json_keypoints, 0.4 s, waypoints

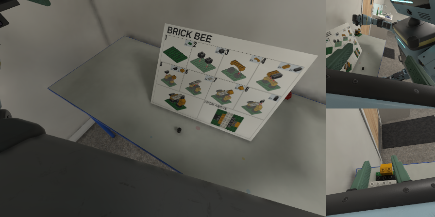R 528 -737 137, -13 -82 -55, -99 16 0, 43. L 377 323 370, -13 -99 -7, -99 13 0, 110. Base. Camera 210 18 450, 52 14 -84, 26 -97 0
{"right": {"points": [544.2, -638.0, 203.0, 559.6, -741.9, 136.9, 497.1, -731.9, 136.9]}, "left": {"points": [392.8, 442.1, 378.2, 312.3, 332.2, 369.9, 441.2, 314.8, 370.2]}, "base": [0.0, 0.0, 0.000]}

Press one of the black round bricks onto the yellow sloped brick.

{"right": {"points": [531.9, -586.4, 209.9, 590.1, -673.9, 143.9, 529.4, -691.6, 144.1]}, "left": {"points": [392.6, 441.8, 378.2, 312.2, 331.8, 369.9, 441.1, 314.4, 370.2]}, "base": [-0.1, -0.2, 0.000]}
